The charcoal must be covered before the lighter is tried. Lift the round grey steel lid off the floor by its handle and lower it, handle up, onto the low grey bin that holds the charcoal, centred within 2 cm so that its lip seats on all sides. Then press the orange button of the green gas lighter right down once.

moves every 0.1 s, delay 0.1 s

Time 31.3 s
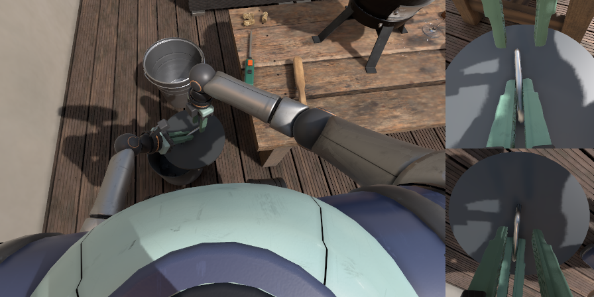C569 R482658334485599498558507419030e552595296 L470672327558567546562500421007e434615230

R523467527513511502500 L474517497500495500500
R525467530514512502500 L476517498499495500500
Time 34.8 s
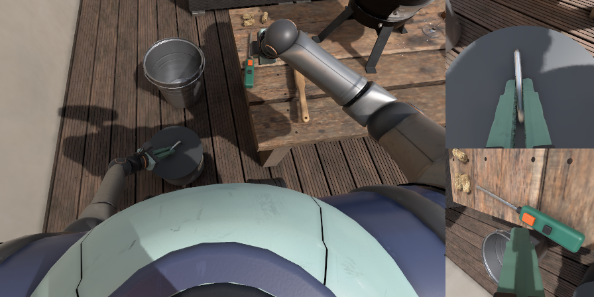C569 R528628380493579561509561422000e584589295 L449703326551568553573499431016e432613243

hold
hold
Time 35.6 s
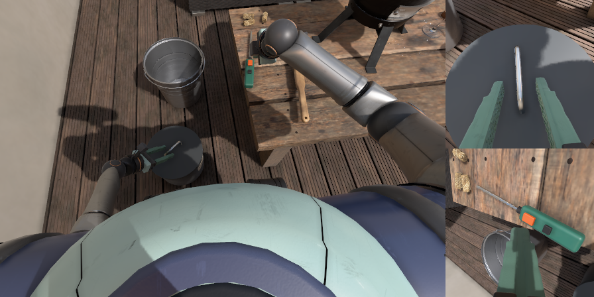C569 R528628380493579561509561422000e584589295 L445696321550568553573500431048e429614232

L482460482
L483457483
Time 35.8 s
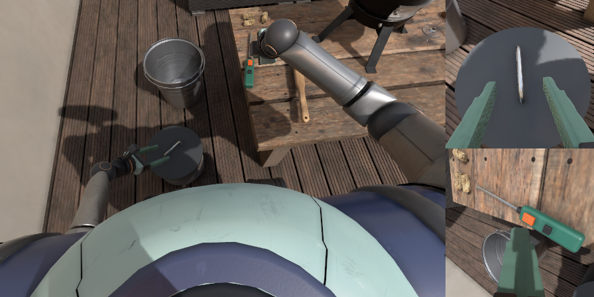C569 R528628380493579561509561422000e584589295 L442690318550568553573500431062e428614228

L485457484e481491468
L486459486
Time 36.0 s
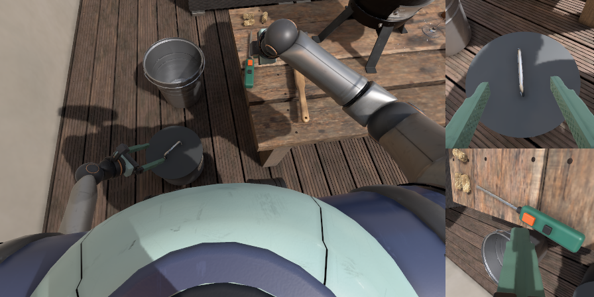C569 R528628380493579561509561422000e584589295 L438680314550568553573500431079e424613220

L489467489
L492476492
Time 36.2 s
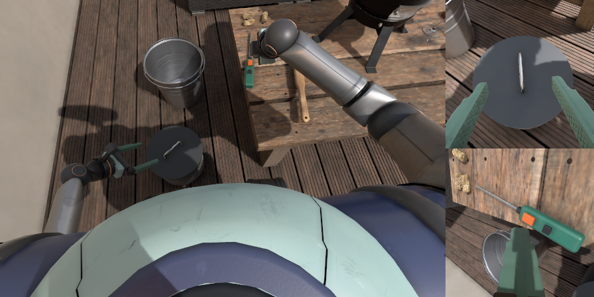C569 R528628380493579561509561422000e584589295 L435672311550568553573500431080e420610214

L495488496
hold
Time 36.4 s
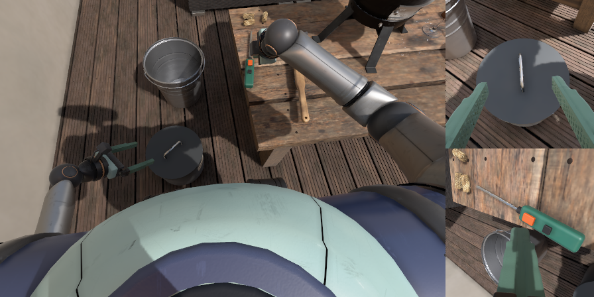C569 R528628380493579561509561422000e584589295 L434667310550568553573500431080e418609211

hold
hold
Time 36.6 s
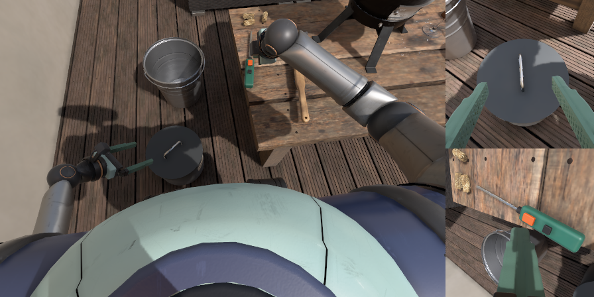C569 R528628380493579561509561422000e584589295 L434667310551568553573499431080e418609210

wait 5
R499508506 L500501500
R497516513
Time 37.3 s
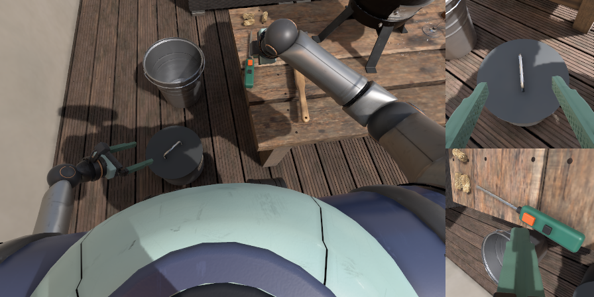C569 R528628380493579561509561422000e584589296 L434667310551568553573499431080e418609210

R496521517
R497521518
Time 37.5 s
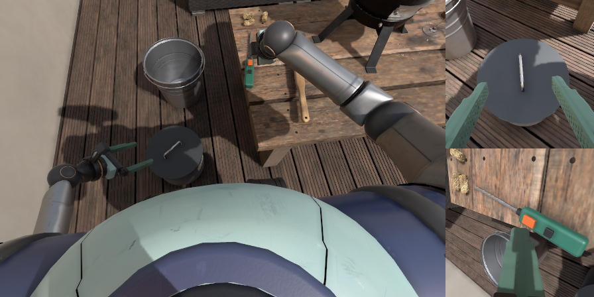C569 R528631382493579561509561422000e582590296 L434668310551568553573499431080e418609210

R498520513
R498518507
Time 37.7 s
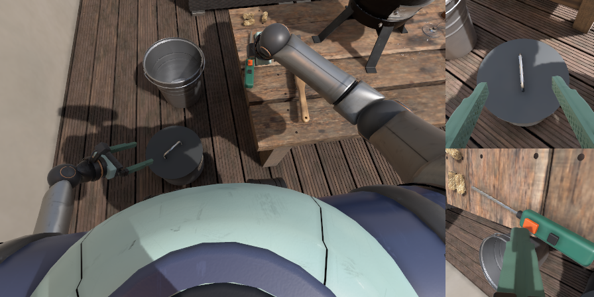C569 R527636386493579561509561421000e579590297 L434668310551568553573499431080e418609210

R499516502
R500516499
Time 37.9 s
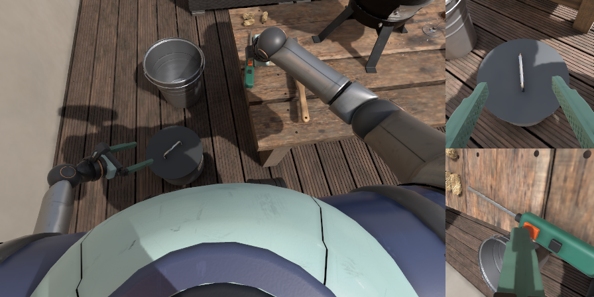C569 R527640388493579561509561421000e577591297 L434667310551568553573499431080e418609210

R500516498
R500520497
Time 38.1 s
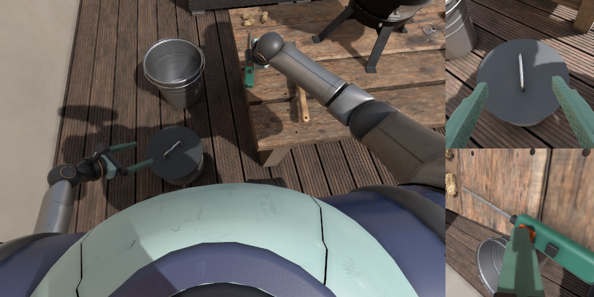C569 R527643388493578562509562422000e576592297 L434667310551568553573500431080e418609211

R501524496
R501526495498500500500
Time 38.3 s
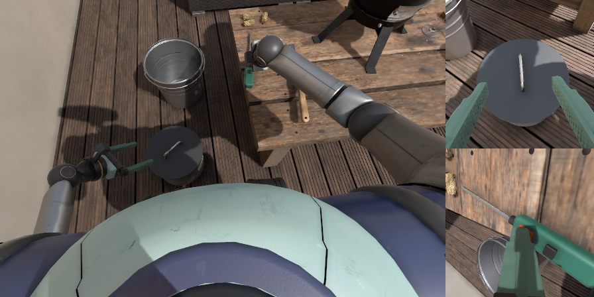C569 R527644389493578563509563423000e576592297 L434668310551568553573500431080e418609211

R501527494
hold
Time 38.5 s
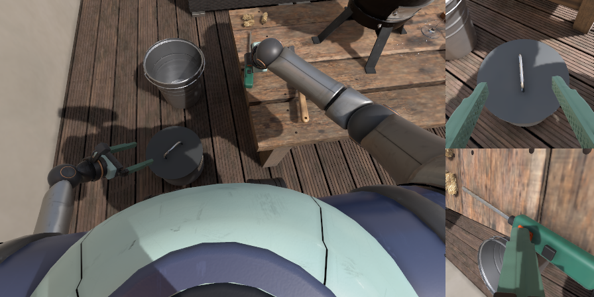C569 R526644389493577564509564424000e576593297 L434668310551568553573500431080e418609211

hold
R501516495
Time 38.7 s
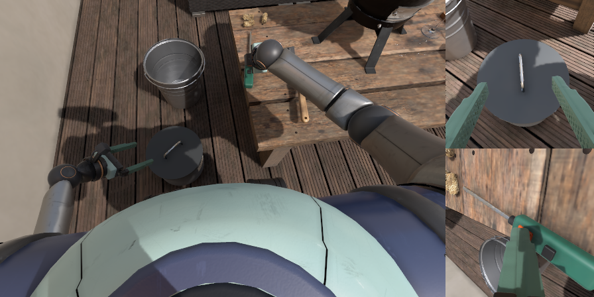C569 R527644389493576564509565424000e576593296 L434668311551568553573500431080e418609211

R501504496
R501490497
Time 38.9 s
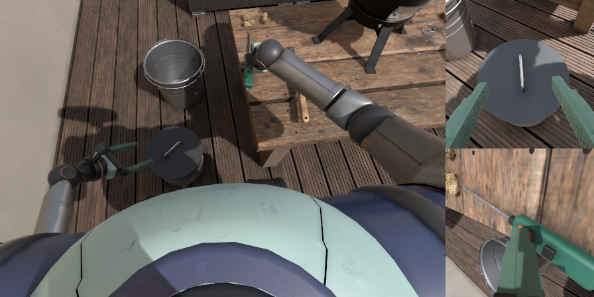C569 R526644389493576564509564424000e577593296 L434668310551568553573500431080e418609211

R501479497497501500540
R502468495499500500540
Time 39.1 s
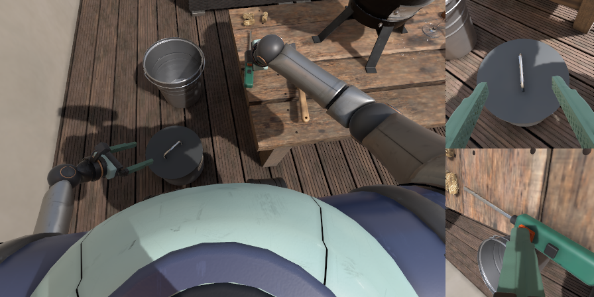C569 R527642388493578562509562422000e577592297 L434667310551568553573499431080e418609210

R503466486499500500540
R506468476500500500540
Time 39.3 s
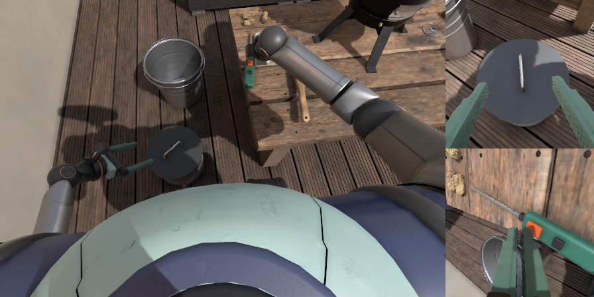C569 R527635387493579561509562422009e579590297 L434667310551568553573499431080e418609210

R507469468500500500540
R508472466499500500540
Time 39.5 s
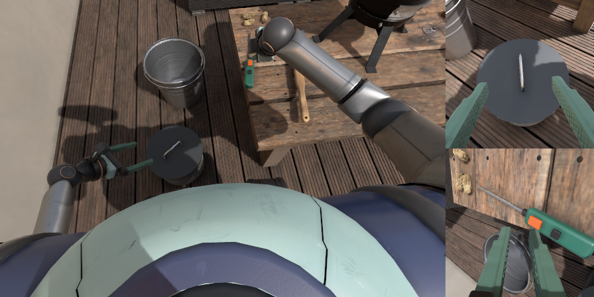C569 R528626380493578562509562422031e586589295 L434667310551568553573499431080e418609210

R508474468499500500540
R506479475500500500535
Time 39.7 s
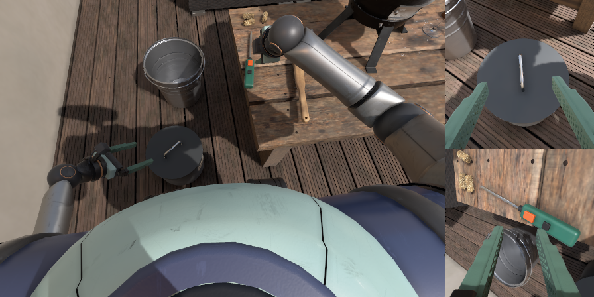C569 R530622375493579561509562422045e588589294 L434667310551568553573499431080e418609210

R504486482
R503493490
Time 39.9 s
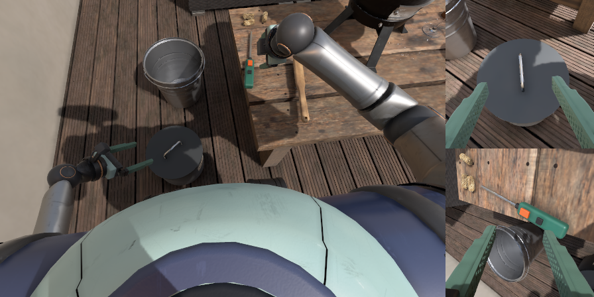C569 R531617369493578562509562422063e591588293 L434667310551568553573499431080e418609210

hold
hold
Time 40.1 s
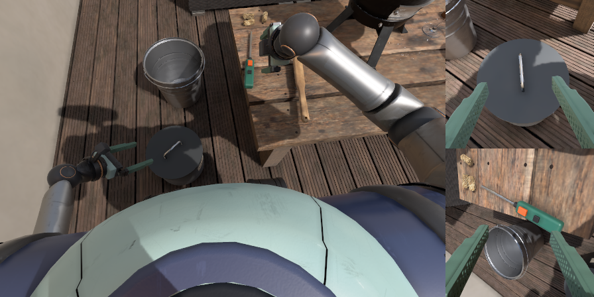C569 R532615367493578562509562422080e593588292 L434667310551568553573499431080e418609210

hold
hold
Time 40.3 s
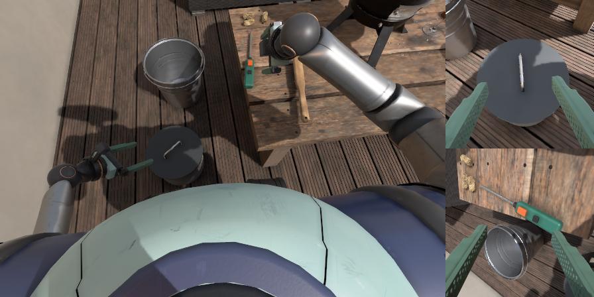C569 R532615366493579561509562422080e593588292 L434667310551568553573499431080e418609210

hold
hold
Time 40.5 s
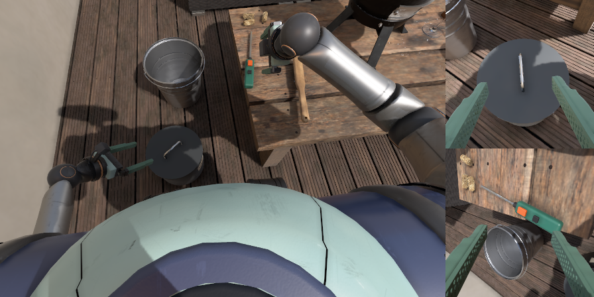C569 R532615366493579561509562422080e593588292 L434667310551568553573499431080e418609210

hold
hold
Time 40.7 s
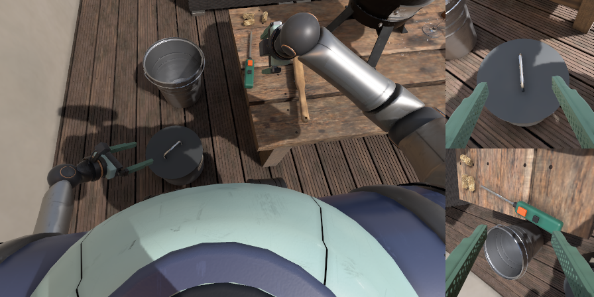C569 R532615366493579561509562422080e593588292 L434667310551568553573499431080e418609210

hold
hold
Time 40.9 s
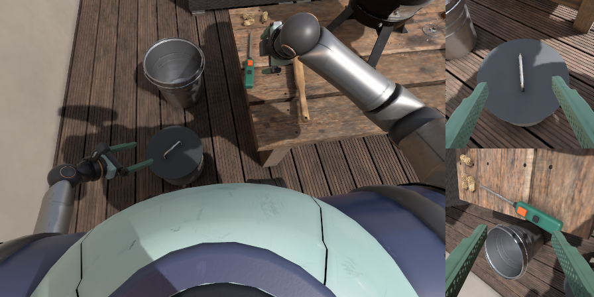C569 R532615366493579561509562422080e593588292 L434667310551568553573499431080e418609210

done
